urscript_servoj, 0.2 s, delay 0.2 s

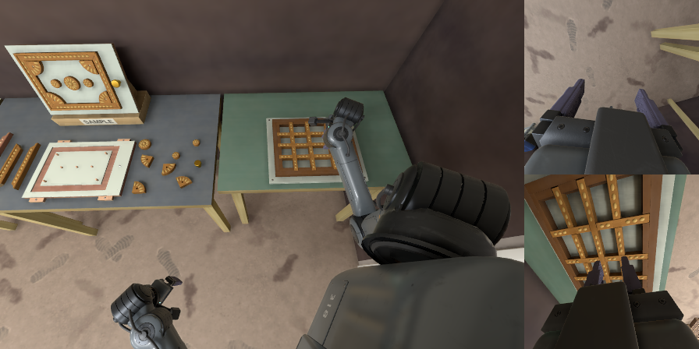R joints -11 9 46 116 41 -108 64, 234 -594 955, 10 -15 -98, -55 81 -18, 35. L joints 1 0 -12 95 2 -96 10, 431 169 827, 0 0 -100, 0 -100 0, 94. Torso joints 525. Base. Head -58 64. Camera 193 -52 1637, 24 -37 -90, -84 -54 0
servoj([-0.1941, 0.1509, 0.7954, 2.0273, 0.7156, -1.8846, 1.1173]) # right
rq_move(159) # right
servoj([0.0167, 0.0007, -0.2074, 1.6571, 0.0410, -1.6739, 0.1666]) # left
rq_move(0) # left
set_torso([0.525])
set_base([0.000, 0.000, 0.0000])
set_head([-1.0053, 1.1156])

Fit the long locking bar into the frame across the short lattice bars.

servoj([-0.2009, 0.1470, 0.7946, 2.0408, 0.7167, -1.8828, 1.1202]) # right
set_base([0.000, 0.000, -0.0001])
